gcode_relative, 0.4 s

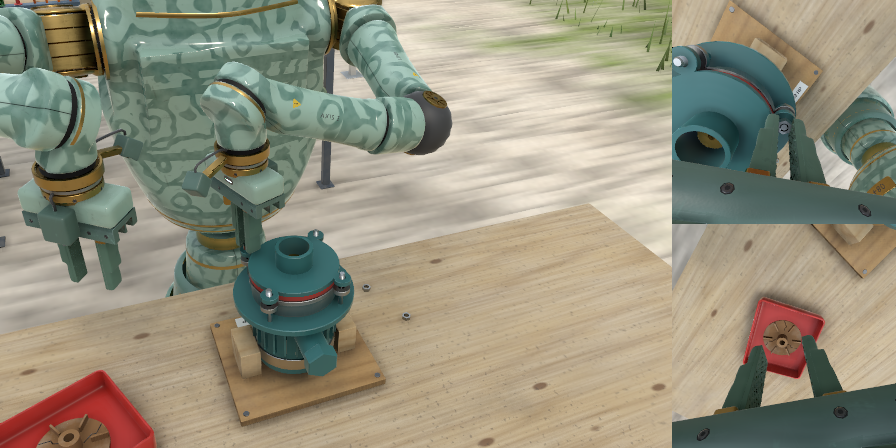R 457 -254 241, -1 0 -100, 61 79 -1, 36. L 405 -53 202, 1 0 -100, -94 -35 -1, 12. Base. Camera 1072 -221 720, -74 34 -58, 39 92 4

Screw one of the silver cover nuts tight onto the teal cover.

T2 G91 G1 X0.2 Y0.3 Z-0.1 A0.0 B0.1 C-13.6 S0.0
